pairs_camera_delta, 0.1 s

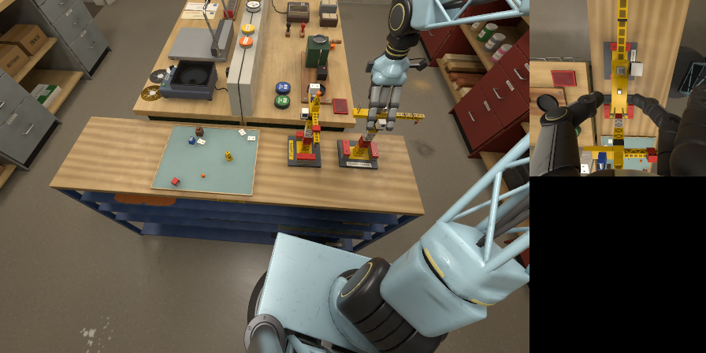R 381 -261 790, 8 48 87, -11 88 -47, 46, tips 0 -36 176, 30 123 159, 0 34 178, -30 124 157. Base. Camera 1698, 0 -49 -87

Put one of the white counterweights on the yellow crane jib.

position x=-43 y=-31 z=-18 rotation rx=-0.2 ry=+2.0 rz=+3.5 grip=-2 thumb thumb_x=+0 thumb_y=+2 thumb_z=-1 index index_x=+0 index_y=+1 index_z=-2 middle middle_x=+0 middle_y=-3 middle_z=+0 ring ring_x=+0 ring_y=-1 ring_z=+0
